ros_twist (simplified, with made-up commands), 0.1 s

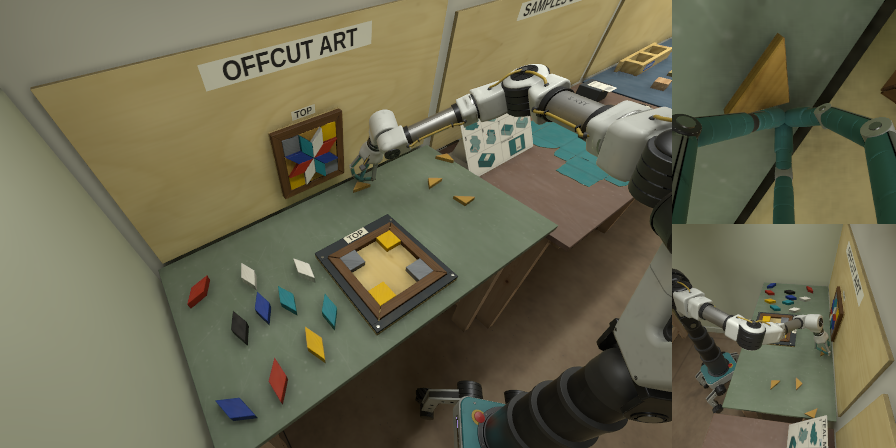R 591 -667 28, 28 -28 -92, 66 -65 39, 0, tips 0 -5 199, 4 4 200, -6 3 200. Base. Camera 453 277 788, 17 -66 -73, -98 -20 -5

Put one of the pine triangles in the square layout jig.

twist: {linear: {x: 0.000, y: 0.103, z: 0.000}, angular: {x: 0.00, y: 0.00, z: 0.00}}
gripper: {position: 0.000}
thumb: {thumb_x: 0.000, thumb_y: 0.000, thumb_z: 0.000}
index: {index_x: 0.000, index_y: 0.000, index_z: 0.000}
middle: {middle_x: 0.000, middle_y: 0.000, middle_z: 0.000}
cmd_vel: {linear: {x: 0.000, y: 0.000}, angular: {z: 0.00}}
